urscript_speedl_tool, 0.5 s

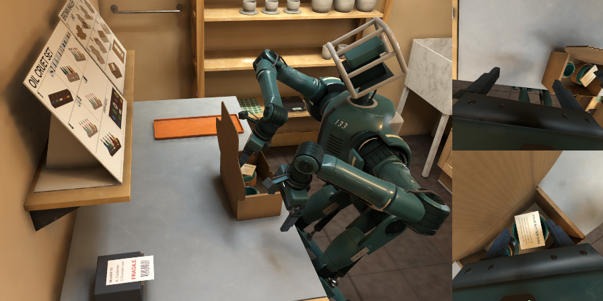R 77 763 1103, -44 89 14, 29 0 96, 76. L 162 717 800, -22 95 21, -22 -25 94, 110. Base. Camera 1728, 2 55 83, 100 -3 0

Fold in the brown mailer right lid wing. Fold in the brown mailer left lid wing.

speedl(in_tool([0.000, 0.043, -0.087, 0.34, -0.12, -0.74]), a=5) # right
rq_move(70) # right
speedl(in_tool([0.000, 0.000, 0.000, 0.00, 0.00, 0.00]), a=5) # left
rq_move(1) # left
set_base([0.000, 0.000, 0.000])
